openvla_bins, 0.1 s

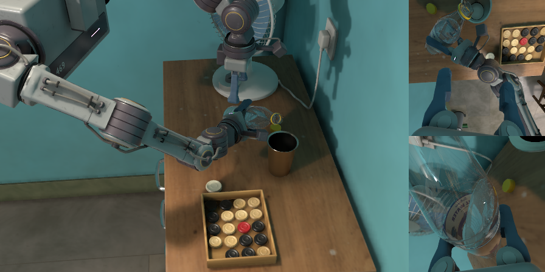R 121 -52 1251, 55 -38 74, 30 92 25, 60. L 75 -109 1055, 2 74 67, -27 65 -71, 72. Base. Camera 896, -2 -74 -67

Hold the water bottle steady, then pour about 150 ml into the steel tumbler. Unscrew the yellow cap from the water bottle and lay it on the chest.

128 128 128 129 127 128 196 128 128 128 128 128 128 255 128 128 128
